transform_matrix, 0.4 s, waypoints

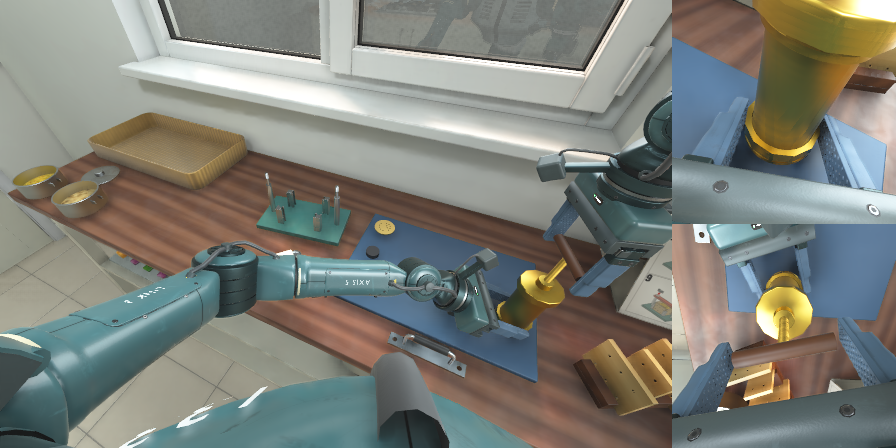R 418 -263 195, 0 0 -100, 100 3 0, 89. L 417 -257 29, 7 -91 -42, -100 -8 0, 60. Base. Camera 110 15 514, 70 13 -70, 18 -98 0
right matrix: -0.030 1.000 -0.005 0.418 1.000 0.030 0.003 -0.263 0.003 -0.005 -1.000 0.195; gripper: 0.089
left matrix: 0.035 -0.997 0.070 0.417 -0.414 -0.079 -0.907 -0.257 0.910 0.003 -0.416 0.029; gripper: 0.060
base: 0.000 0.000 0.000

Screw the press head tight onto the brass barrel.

right matrix: -0.030 1.000 0.002 0.413 0.999 0.030 0.013 -0.247 0.013 0.002 -1.000 0.195
left matrix: 0.032 -0.997 0.071 0.417 -0.418 -0.078 -0.905 -0.257 0.908 -0.001 -0.419 0.029; gripper: 0.051
